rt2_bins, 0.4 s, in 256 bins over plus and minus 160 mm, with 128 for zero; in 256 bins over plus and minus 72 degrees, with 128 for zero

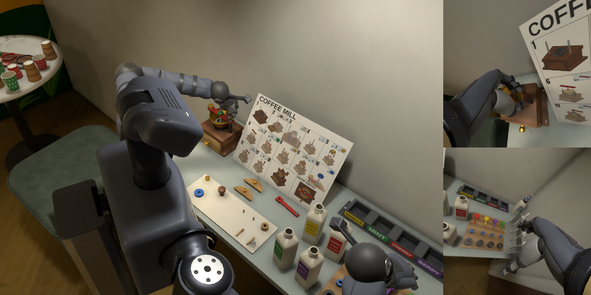R 440 -329 1140, 0 0 -100, 100 0 0, 96, tips 15 -12 123, 21 106 124, 4 106 125, -13 107 122, -28 104 102. L 481 525 967, -1 0 -100, -67 -74 1, 18, tips 17 -30 124, 24 -63 124, 6 -64 125, -10 -40 61, -21 -39 55. Base. Camera -23 -544 1939, 28 66 -70, 91 -41 -1

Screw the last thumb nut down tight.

0 128 128 128 128 128 128 0 128 128 128 128 128 128 128 128 128 128 128 128 128 128 128 127 128 128 128 128 67 249 128 123 126 128 131 127 128 131 127 128 128 126 127 127 126 128 128 128
